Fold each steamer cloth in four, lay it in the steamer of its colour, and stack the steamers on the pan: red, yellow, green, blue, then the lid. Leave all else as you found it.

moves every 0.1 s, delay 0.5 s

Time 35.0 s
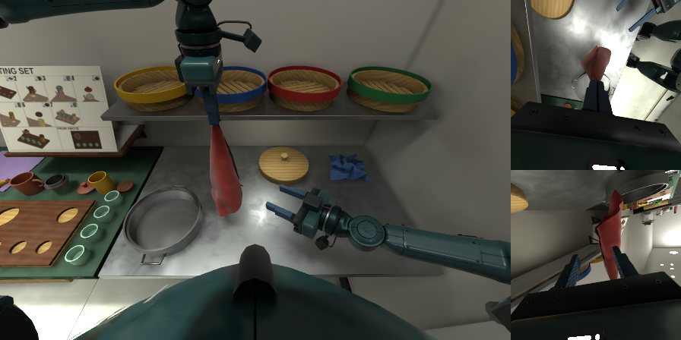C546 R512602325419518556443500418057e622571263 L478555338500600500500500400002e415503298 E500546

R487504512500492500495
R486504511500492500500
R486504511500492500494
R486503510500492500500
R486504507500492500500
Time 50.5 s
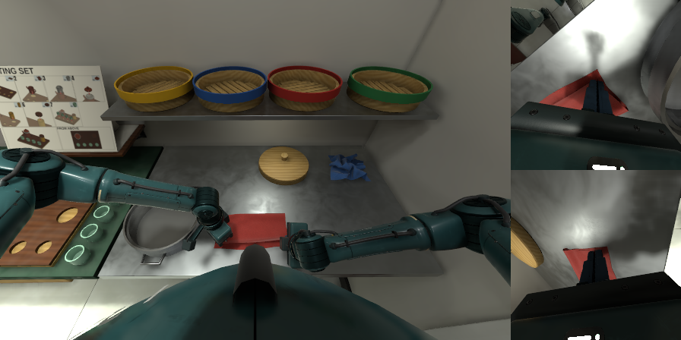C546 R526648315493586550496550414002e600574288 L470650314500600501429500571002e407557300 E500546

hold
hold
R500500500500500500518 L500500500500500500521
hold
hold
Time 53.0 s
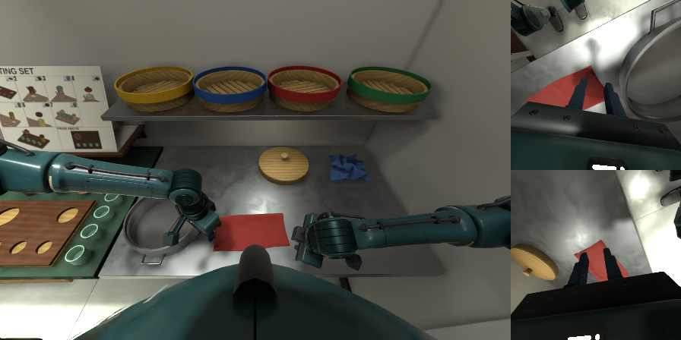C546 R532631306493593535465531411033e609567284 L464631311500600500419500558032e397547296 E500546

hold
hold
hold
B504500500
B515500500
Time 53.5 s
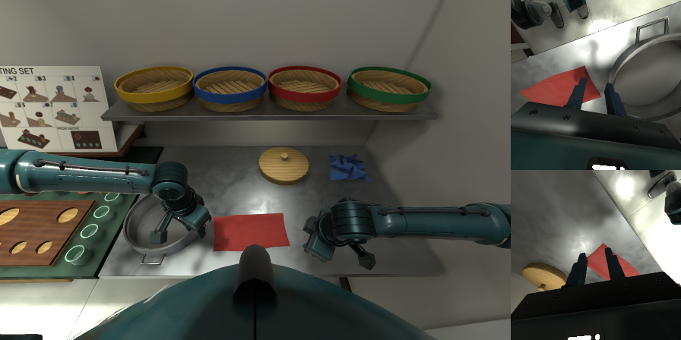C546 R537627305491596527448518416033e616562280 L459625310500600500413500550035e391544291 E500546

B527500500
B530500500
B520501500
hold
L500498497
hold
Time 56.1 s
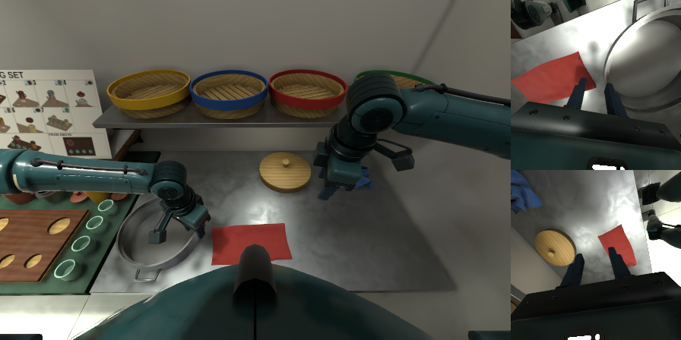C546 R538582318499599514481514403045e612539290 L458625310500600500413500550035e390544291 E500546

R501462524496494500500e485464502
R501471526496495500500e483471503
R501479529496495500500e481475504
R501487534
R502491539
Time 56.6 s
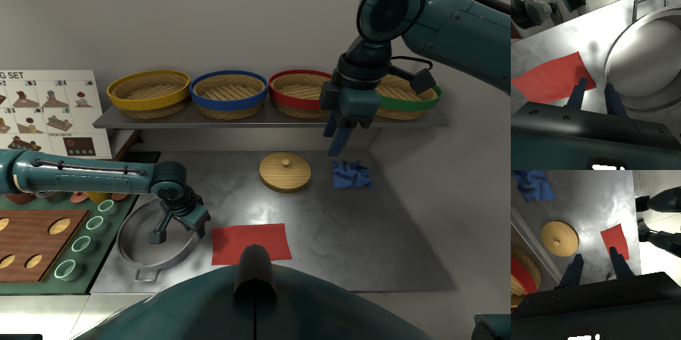C546 R539558328500600506492506400049e606526294 L458625310500600500413500550035e390544291 E500546

R502494543
R502496545
R501498539
R501500530
R501500517501500499500
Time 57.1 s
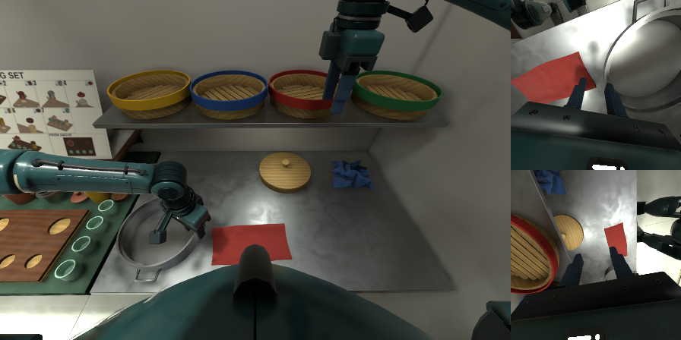C546 R539546341499600500500500400049e596512296 L458625310500600500413500550035e390544291 E500546

hold
hold
hold
R500502506
R499505513
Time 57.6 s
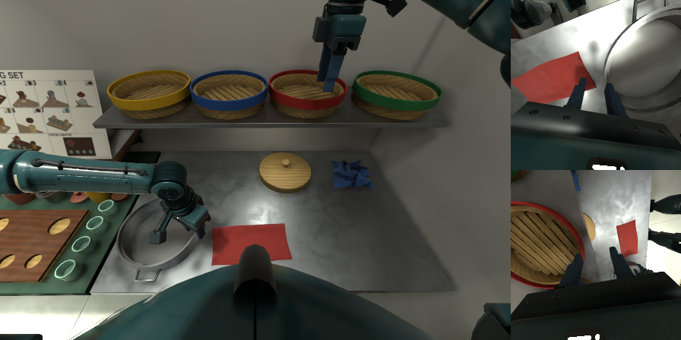C546 R540544362499600500500500400049e582512303 L458625310500600500413500550035e390544291 E500546

R499509519
R498512521500501500497
R499514519
R499516514e487505504
R500519509e496506503
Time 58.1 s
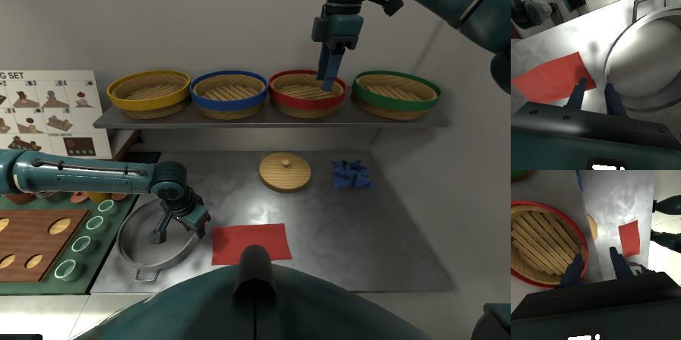C546 R540545364500600500500500400049e580512304 L458625310500600500413500550035e390544291 E500546

R500520506e501508502
R500518503
R500515501
R500507500
R500503500
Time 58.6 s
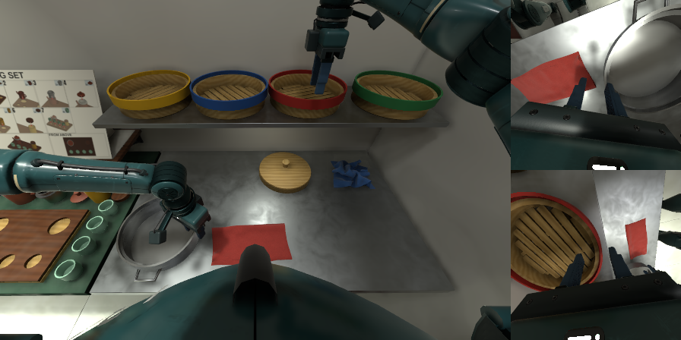C546 R539551373500600500499500400046e571515307 L458625310500600500413500550035e390544291 E500546

R500500500
hold
R500500500
R500502500
R500505500
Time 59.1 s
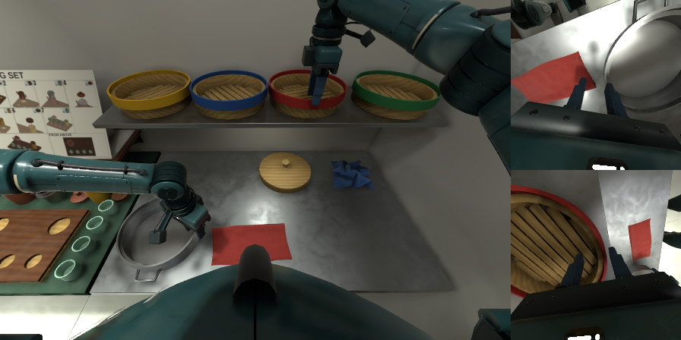C546 R539559374500600500499500400046e572519308 L458625310500600500413500550035e390544291 E500546

R500506500
R500506500
R500506500
R500506500
R500506500
R500505500
R500505500
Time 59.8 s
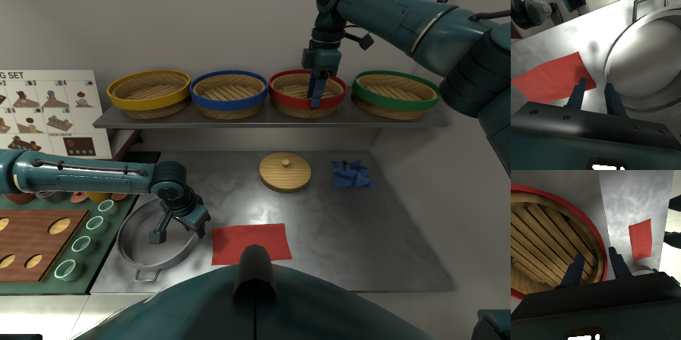C546 R539560374500600500499500400046e573520308 L458625310500600500413500550035e390544291 E500546

R500506500
R500506500
R500506500
R500506500
hold
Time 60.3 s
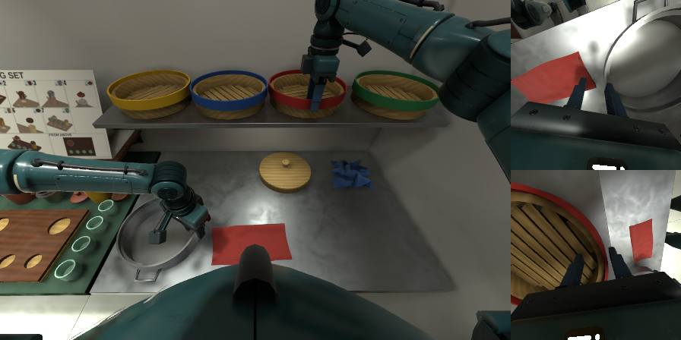C546 R539563374500600500499500400046e574521308 L458625310500600500413500550035e390544291 E500546

hold
hold
R500500500500500500460
R500500500500500500460
R500500500500500500460
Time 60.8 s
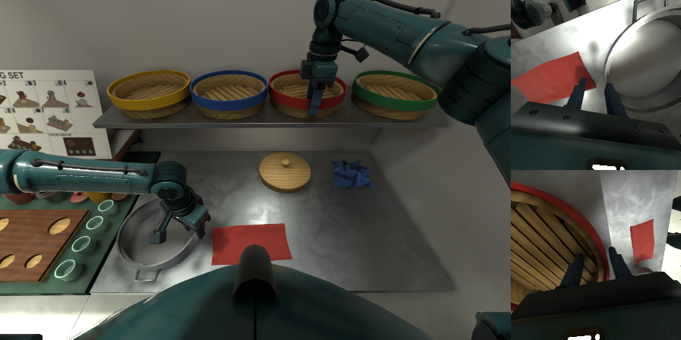C546 R539566374500600500499500400046e574523308 L458625310500600500413500550035e390544291 E500546

R500500500500500500466
hold
hold
hold
hold
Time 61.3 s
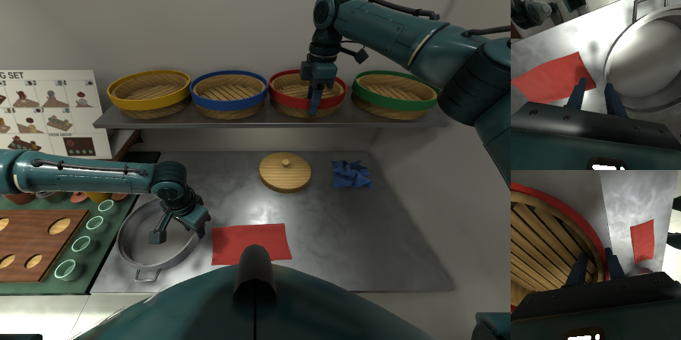C546 R539567374500600500499500400034e575523308 L458625310500600500413500550035e390544291 E500546

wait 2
R500497500
R501494499
R501490497
R501488495
R501488493
R502491492501500500500
R502494490
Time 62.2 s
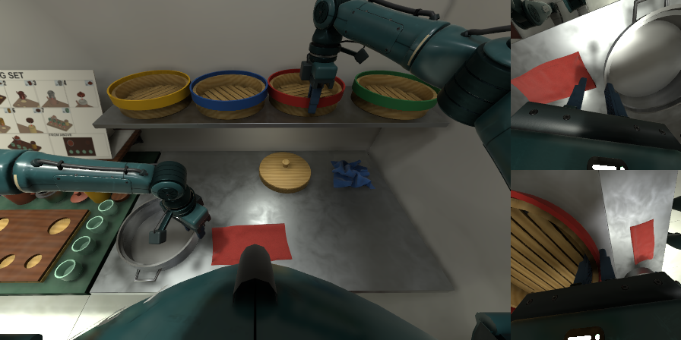C546 R539567374500600500499500400015e574523308 L458625310500600500413500550035e390544291 E500546

R501495488501500500500
R501495486e515494494
R501496485
R501498487
R501499490
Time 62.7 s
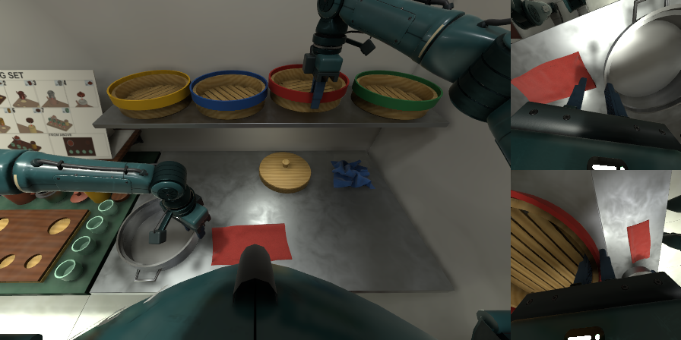C546 R540562371500600500499500400015e577521307 L458625310500600500413500550035e390544291 E500546

R500499495
hold
hold
hold
hold
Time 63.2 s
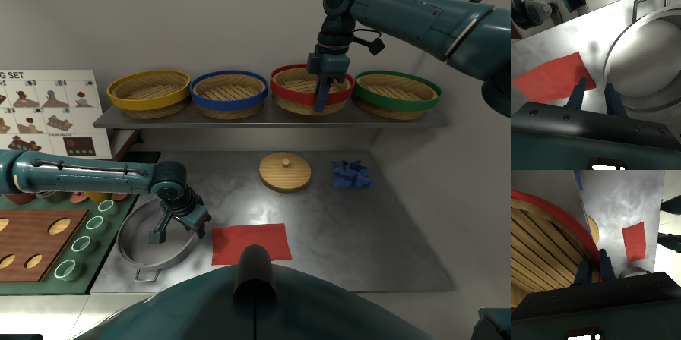C546 R540560364500600500499500400015e584519305 L458625310500600500413500550035e390544291 E500546

R499499490501503500500
R497499480501506500500
R496498468501510500500
R494499462501513501500e522496488
R493499461500515501500e520495488
R492499464500515500500e515496490
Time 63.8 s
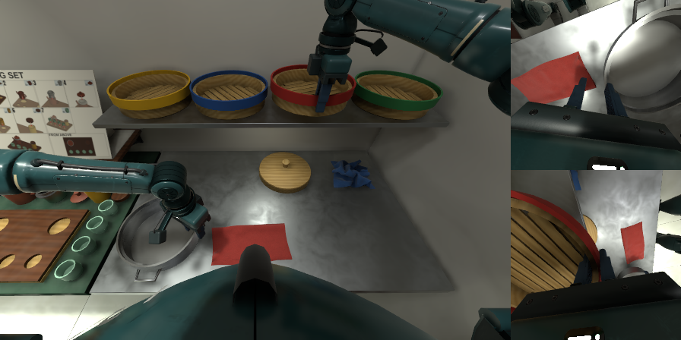C546 R540560363500600500499500400015e586519304 L458625310500600500413500550035e390544291 E500546

R492499469500515500500e510497493
R492501472500515500500e507496494
R491501473500515501500
R490501475500515500500
R489501477500515500500
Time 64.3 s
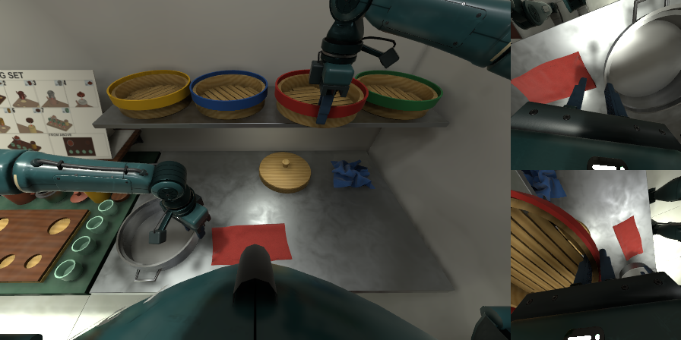C546 R538560347500600501480501402015e595518299 L458625310500600500413500550035e390544291 E500546

R489502480500515500500
R489503482501515500500
R489503485501515500500
R490503489500512500500
R493502494500509500500
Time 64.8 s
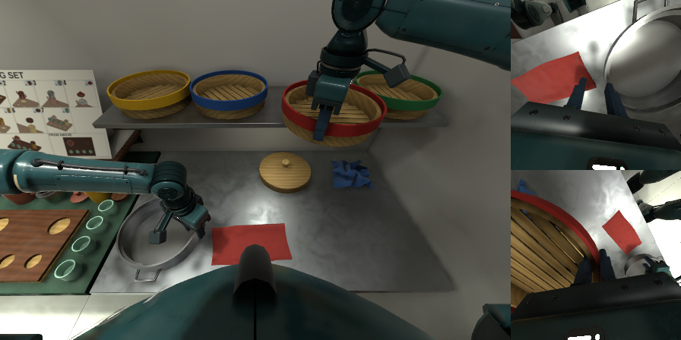C546 R534560332500600500454500411015e599516296 L458625310500600500413500550035e390544291 E500546

R496501497
hold
hold
hold
B498498500
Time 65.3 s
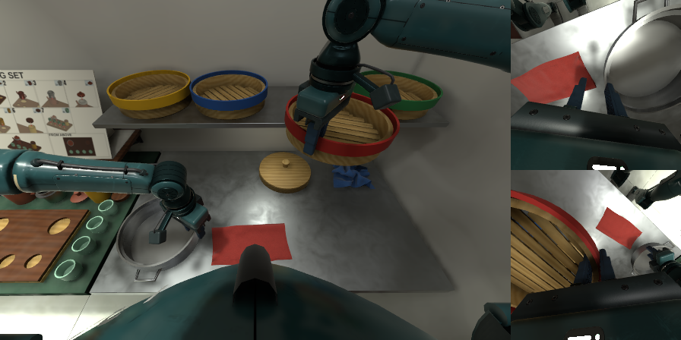C546 R528562324500600500433500426015e598515296 L458625310500600500413500550035e390544291 E500546

B491491500
R501499500 B483482500
B477476500
B477476500
B481481501
B490490501
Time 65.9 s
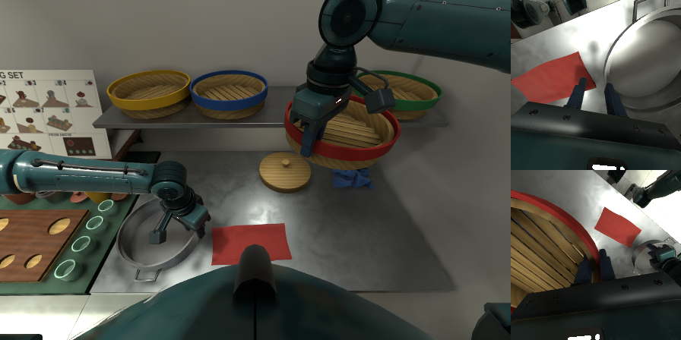C546 R527562323500600500430500429015e598515296 L458625310500600500413500550035e390544291 E500546

hold
hold
hold
hold
hold
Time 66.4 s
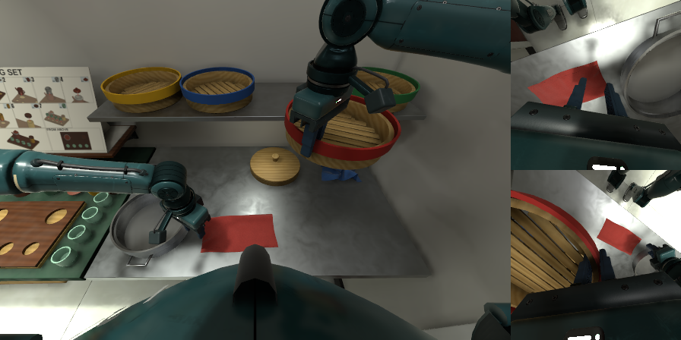C546 R527562323499600501430500429015e597515297 L458625310500600500413500550035e390544291 E500546

hold
hold
R499507500500503499500
R498517499500507500500
R496529499501512500500
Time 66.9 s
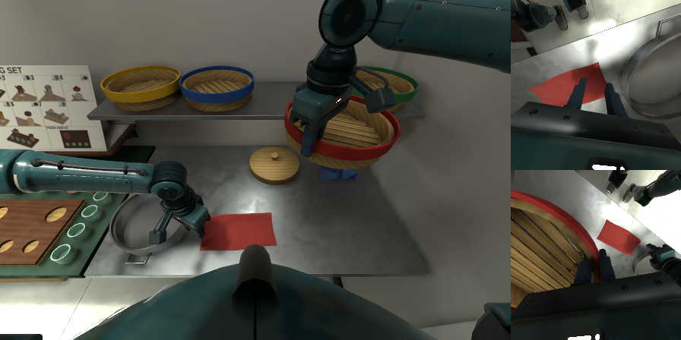C546 R527562323500600500430500429015e598515296 L458625310500600500413500550035e390544291 E500546

R496535499501515500500
R496539499500516499500
R496540499500516499500e497514506
R496540499500516499500e496514506
R497541499501517500500e497515505
R497542499501517500500e497516505
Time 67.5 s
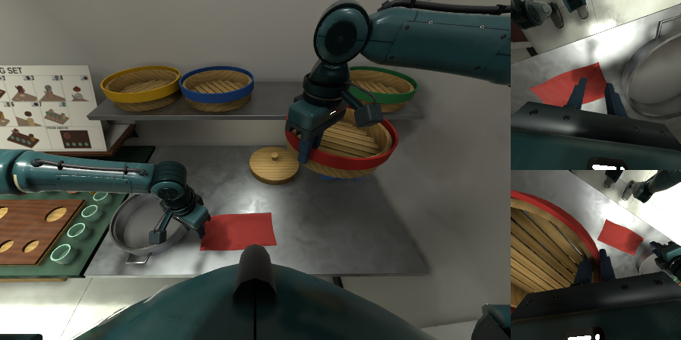C546 R526569323499600500423500436015e598517297 L458625310500600500413500550035e390544291 E500546

R498541500500515499500e495518506
R498542500500512499500e494520506
R499542500500509499500e494520505
R499543500501508499500e493521505
R499541500501508499500e493521504 Le500499500
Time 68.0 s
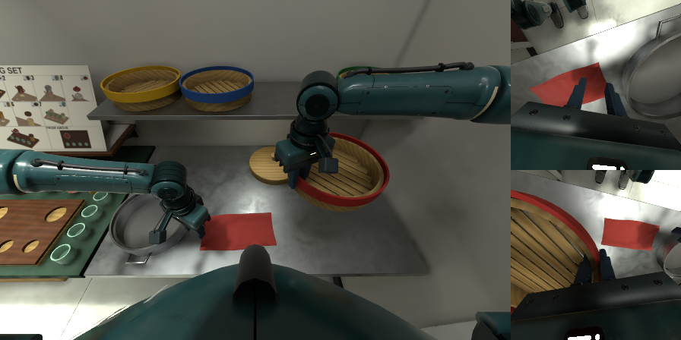C546 R524590322500600500408500461015e596526300 L458625310500600500413500550035e390544291 E500546

R499542500500508500500e494521503
R499544500500507500500e492522503
R500544500500507499500
R500542500500507499500
R500535500500507499500
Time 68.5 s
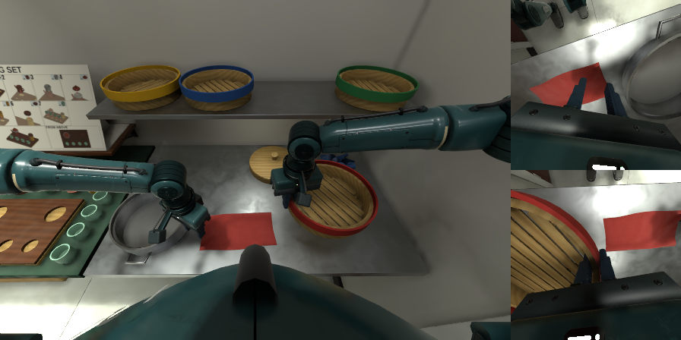C546 R523612322500600500402500482015e593536303 L458624310500600500413500550035e390543291 E500546

R500525500501505499500
R500513500
hold
hold
hold
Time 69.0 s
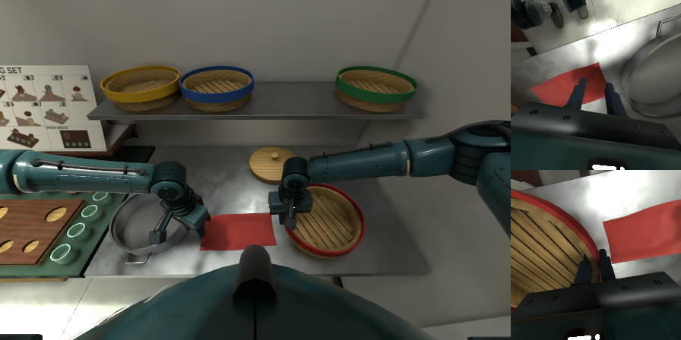C546 R523635322500600500400500495015e589549304 L458625310500600500413500550035e390544291 E500546

R500500500
R500502500
R500503500
R500504500
R500504500
R501503500
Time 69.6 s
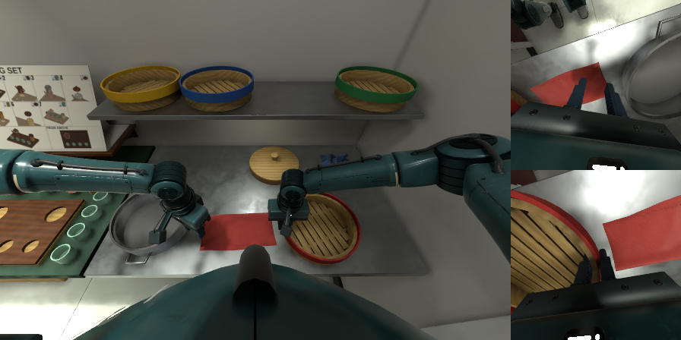C546 R523642322500600501400500500015e588553304 L458625310500600500413500550035e390544291 E500546

R501503500
R501503500
R500504500
R500504500499500499500
R500504500
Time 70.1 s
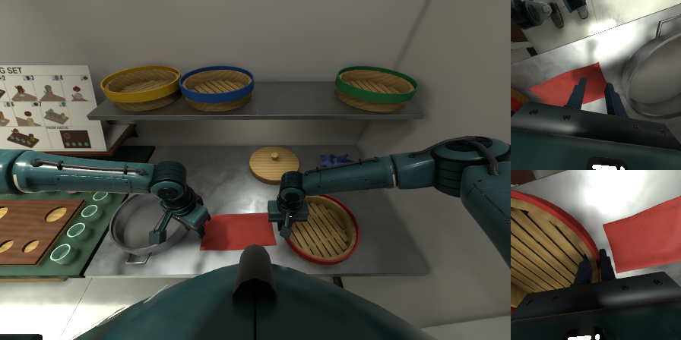C546 R523644322500600501400500500015e587554304 L458625310500600500413500550035e390544291 E500546

R500503500
R500499500
hold
hold
hold
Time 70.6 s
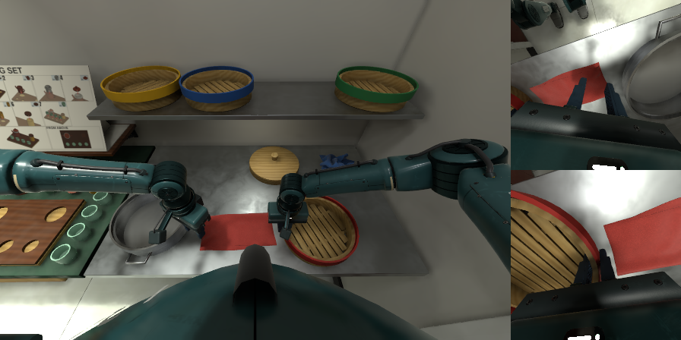C546 R523646322500600500400500500015e587556304 L458625310500600500413500550035e390544291 E500546

hold
hold
R500500500500500500525
R500502500
hold
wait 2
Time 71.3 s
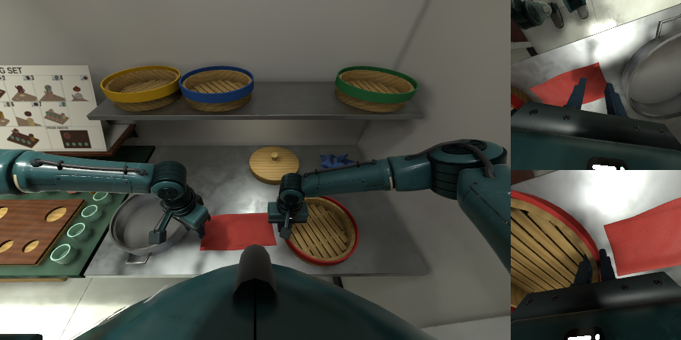C546 R523646322500600500400500500015e587556304 L458625310500600500413500550035e390544291 E500546

hold
R500488500 L500500500500499500500
R500476500 L501500499
R499464501501501500500 L502500499501497500500
R500461501501500500500 L502500499501497500500
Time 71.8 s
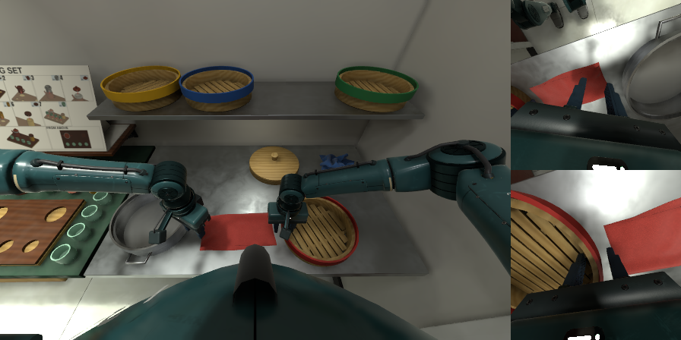C546 R523647322500600500400500500040e587556304 L458625310500600500413500550035e390544291 E500546

R499469503500495500500 L502500499501496500500
R500485503499489500500e502487501 L503500499502496500500
R499494503500484500500 L503501499502496500500
R499496504500482500500 L503501499501496499500
R498496504500481500500 L503501498501496499500
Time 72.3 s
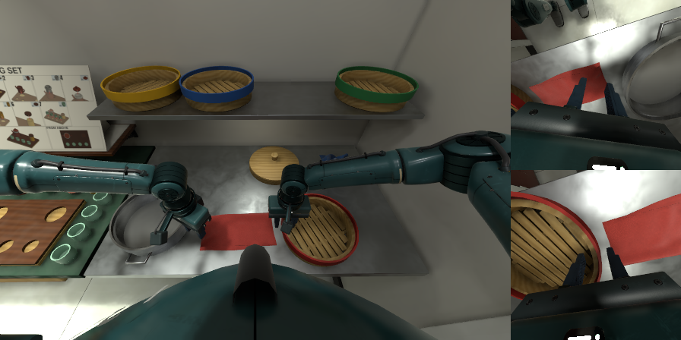C546 R523639322500600500400500500040e589552304 L459625309500600501412500548035e390544291 E500546

R498496506500481500500 L503500499501497500500
R497497506500482500500 L503500499501497500500
R497497507500482500500 L504500499501496500500
R496497507500482500500 L504501499501496500500
R496497508500481500500 L504501500501496500500
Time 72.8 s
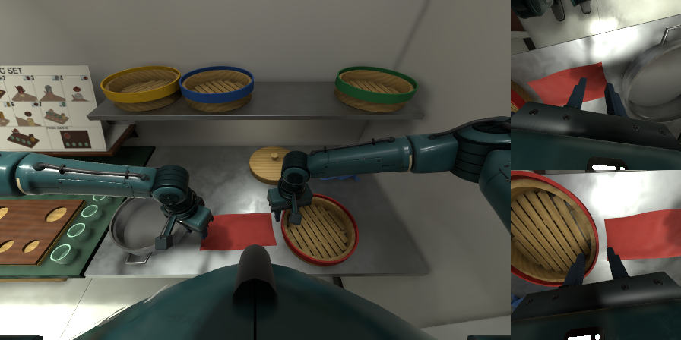C546 R522629324500600500403500477040e590546304 L460625309501600503409499541035e391545292 E500546

R496498508500482499500 L503501500501496500500
R496498508500481499500 L504501499502496500500
R495498508500481500500e493497503 L504501499502497500500
R495498508500482500500e493496503 L504501500501497499500
R495499509500482500500e493496503 L504501500501496499500
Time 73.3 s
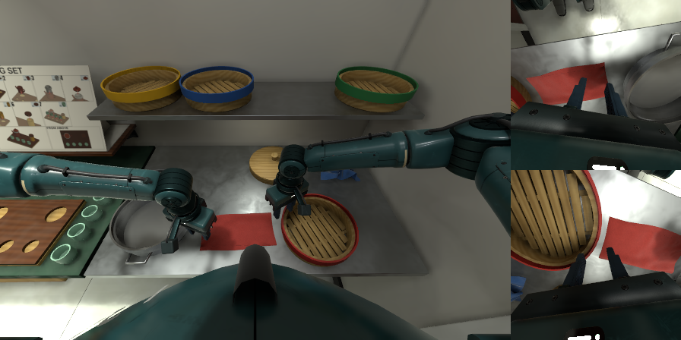C546 R521628327500600500416500446040e588545305 L462625308500600505406498535035e392546292 E500546

R494499508500482500500 L504501500501496500500
R494499508500482500500 L505501500501496500500
R495498508500481500500 L505501500501496500500
R495499507500481500500 L505501500501496500500
R494499507500482500500 L505501500501497499500
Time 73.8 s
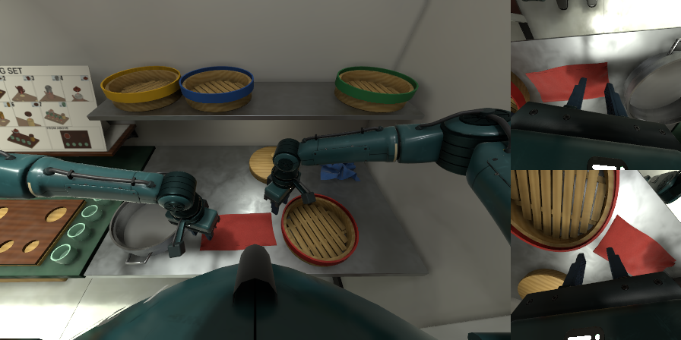C546 R518627332500600500438500422040e584544307 L464626308500600508404498529035e393547293 E500546

R494500507500482500500 L506502500501497499500
R494500506500482500500 L506502500502496499500
R494500505500482500500 L506502501502496500500
R494500504500481500500 L506502500501496500500
R494500504500481501500 L507502501501496499500
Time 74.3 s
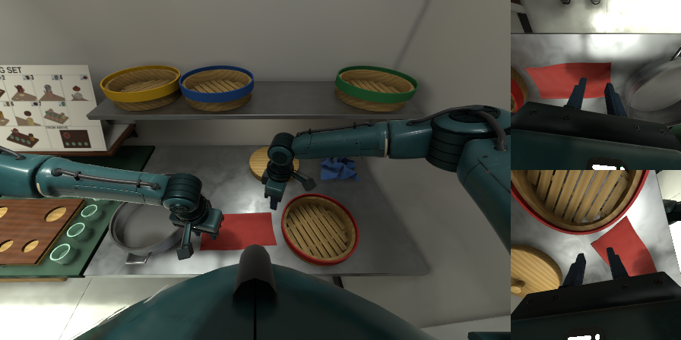C546 R515626336500600500468500405040e581543308 L466626308500600510402498522035e395548295 E500546

R493501503499482501500e492500502 L507502501501496499500
R493501503498482501500e491501502 L507502501501497499500
R493501503498482501500e491502502 L507503500501497500500
R493501504498482502500e494503501 L507503500502496500500
R492501503498482502500 L507503500502496499500
